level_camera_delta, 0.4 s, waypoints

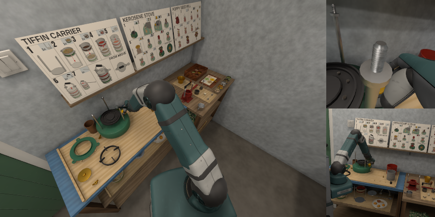R -295 671 565, -51 86 -4, -8 0 100, 30, tips 15 16 124, 15 77 125, 7 43 74. Base. Camera 773, 0 75 66, 100 0 0

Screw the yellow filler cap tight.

R502499501506479479499t500500500i500500500m500500500 B500500500
